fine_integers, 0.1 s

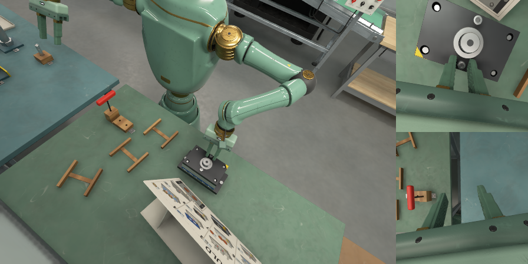R 465 -272 311, 46 8 -88, 18 -98 0, 51. L 394 417 106, 32 4 -95, 12 -99 0, 20. Base. Camera 772 482 798, -52 -20 -83, -54 83 14
46475,-27230,31078,-29956,-2718,-7435,5068,39370,41723,10598,-30751,-1835,-5070,1998,0,0,0

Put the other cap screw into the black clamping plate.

46473,-27231,31078,-29955,-2718,-7434,5068,39353,41709,10826,-30744,-1831,-5084,2702,4,3,3
